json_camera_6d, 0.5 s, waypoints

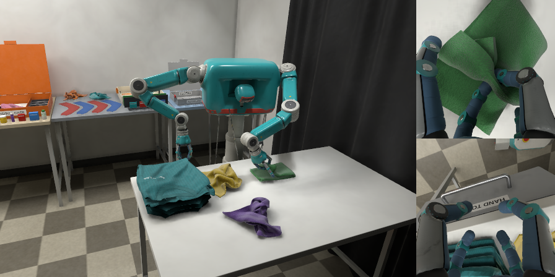R -133 103 1730, 5 98 20, 75 9 -65, 50, tips 0 -32 123, 32 0 123, 0 32 123, -31 0 123. L 307 162 1642, 47 72 51, 81 -58 6, 2, tips 0 21 122, 75 0 122, 0 5 117, -76 0 122. Base. Camera 1615, 3 -92 -39
{"right": {"position": [-0.133, 0.103, 1.730], "rotation": [0.656, -0.186, 0.731, 0.753, 0.091, -0.652], "gripper": 0.050, "thumb": [0.000, -0.032, 0.123], "index": [0.032, 0.000, 0.123], "middle": [0.000, 0.032, 0.123], "ring": [-0.031, 0.000, 0.123]}, "left": {"position": [0.307, 0.162, 1.642], "rotation": [-0.342, -0.387, 0.856, 0.812, -0.581, 0.061], "gripper": 0.002, "thumb": [0.000, 0.021, 0.122], "index": [0.075, 0.000, 0.122], "middle": [0.000, 0.005, 0.117], "ring": [-0.076, 0.000, 0.122]}, "base": [0.000, 0.000, 0.000]}

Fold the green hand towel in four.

{"right": {"position": [-0.133, 0.103, 1.730], "rotation": [0.656, -0.186, 0.732, 0.753, 0.090, -0.652], "gripper": 0.050, "thumb": [0.000, -0.032, 0.123], "index": [0.032, 0.000, 0.123], "middle": [0.000, 0.031, 0.123], "ring": [-0.032, 0.000, 0.123]}, "left": {"position": [0.303, 0.169, 1.644], "rotation": [-0.338, -0.386, 0.858, 0.799, -0.599, 0.046], "gripper": 0.021, "thumb": [0.000, 0.017, 0.123], "index": [0.094, 0.000, 0.110], "middle": [0.000, -0.019, 0.123], "ring": [-0.095, 0.000, 0.109]}, "base": [0.000, 0.000, 0.000]}
